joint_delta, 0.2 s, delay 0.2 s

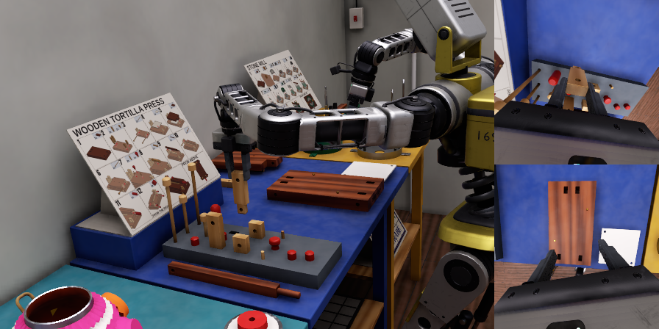R joints 113 33 -94 121 95 -77 59, 385 -47 233, 29 17 -94, 50 -87 -1, 79. L joints 100 63 -94 92 95 -95 -45, 462 352 178, 0 0 -100, -97 -26 0, 35. Torso joints 420. Base. Camera -461 1233 643, 67 -67 -33, -72 -69 -9

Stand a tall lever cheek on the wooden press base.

L483331518451509509620490 B500500500
